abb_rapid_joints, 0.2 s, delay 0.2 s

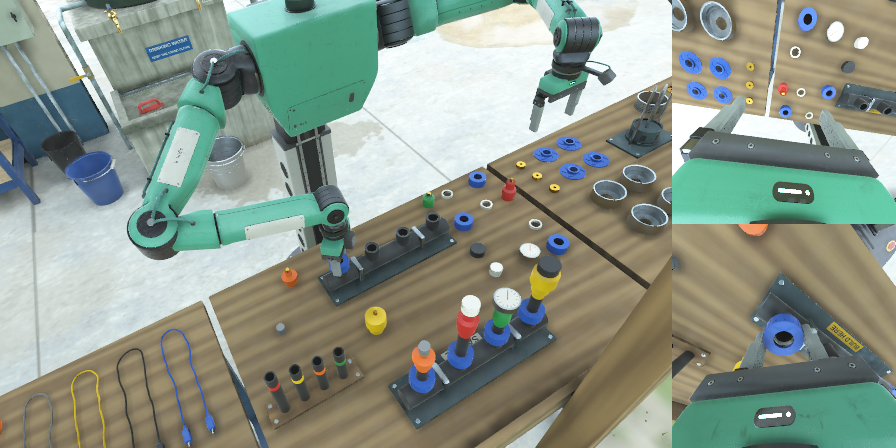R joints 64 44 -92 121 -117 83 32, 432 -151 98, 0 0 -100, -74 67 0, 52. L joints 111 78 -107 112 95 -91 33, 490 455 320, 0 0 -100, 0 -100 0, 110. Torso joints 773. Base. Camera 1093 -415 983, -64 26 -72, 48 87 -11
T_ROB_R: MoveAbsJ [64.4,43.6,-92.1,121.2,-116.5,82.8,32.1], vmax, fine, tool0;
T_ROB_R: g_MoveTo 51.6;
T_ROB_L: MoveAbsJ [110.8,78.4,-107.5,112.2,94.9,-91.1,33.2], vmax, fine, tool0;
T_ROB_L: g_MoveTo 110.0;
Set_torso [772.6];
Set_base [0.0,0.0,0.0];

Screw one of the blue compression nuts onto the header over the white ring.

T_ROB_R: MoveAbsJ [57.9,43.9,-84.7,121.5,-118.8,87.2,84.1], vmax, fine, tool0;
T_ROB_R: g_MoveTo 46.9;
T_ROB_L: MoveAbsJ [110.9,78.5,-107.4,112.3,94.9,-91.2,33.3], vmax, fine, tool0;
Set_base [-0.1,-0.1,0.0];
